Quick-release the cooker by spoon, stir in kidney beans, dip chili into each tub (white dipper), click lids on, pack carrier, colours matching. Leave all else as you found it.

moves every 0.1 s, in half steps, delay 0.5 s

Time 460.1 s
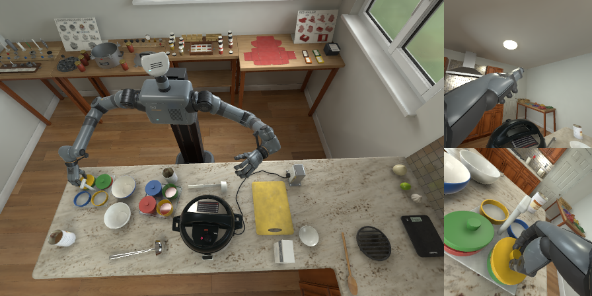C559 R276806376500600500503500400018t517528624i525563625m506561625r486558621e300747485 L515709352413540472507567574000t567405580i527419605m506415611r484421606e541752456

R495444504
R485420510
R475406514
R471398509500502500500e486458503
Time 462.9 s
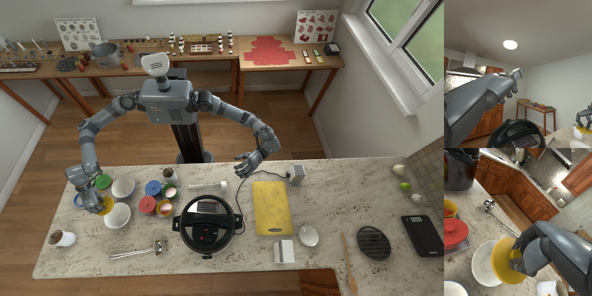C559 R345766326500600500533500405017t517529623i525563624m506561625r487555621e304738431 L515709352413541472507567574000t567405580i527419605m506415611r484421606e541752456

R610516492499502498500
R610516492500502500500
R604514493500502500500e559506458
R564508495
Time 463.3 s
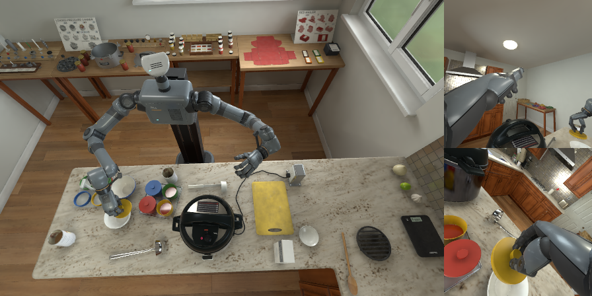C559 R368769324500600500531500405017t517529623i525563624m506561625r487555621e313743421 L515709352413541472507567574000t567405580i527419605m506415611r484421606e541752456

R521502499
hold
hold
hold
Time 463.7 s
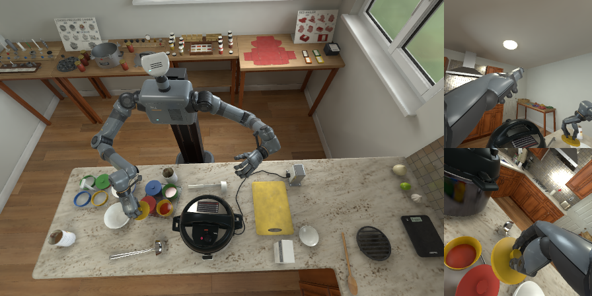C559 R392772322500600501530501404016t517529623i525563624m506561625r487555621e325747412 L515709352413541472507567574000t567405580i527419605m506415611r484421606e541752456

hold
R527520515502500499500
R550542530504500500500
R560552539506500500500
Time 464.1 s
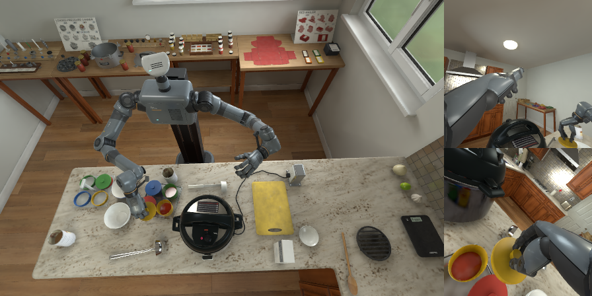C559 R397773321500600500529500404016t517529623i525563624m506561625r487555621e330747408 L515709352413540472507567574000t567405580i527419605m506415611r484421606e541752456

R557552536508500499500
R544552526510500498500
R526550513512500498500
R510544505508500499500
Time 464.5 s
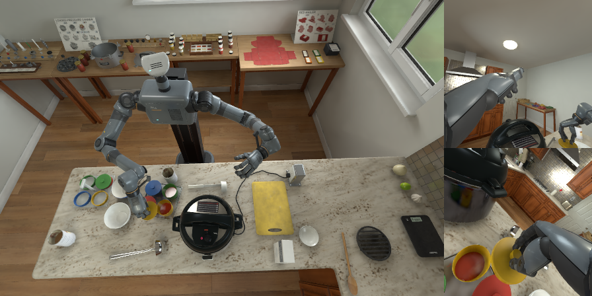C559 R400776323501600501529501404016t517529623i525563624m506561625r487555621e330748409 L515709352413540472507567574000t567405580i527419605m506415611r484421606e541752456

R503534501504500500500
R500518500502500499500
hold
hold
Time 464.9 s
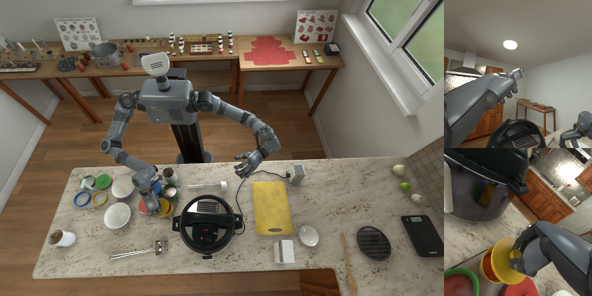C559 R411787330501600508529507405016t517529623i525563624m506561625r487555621e336753409 L515709352413540472507567574000t567405580i527419605m506415611r484421606e541752456

hold
hold
hold
R498502501
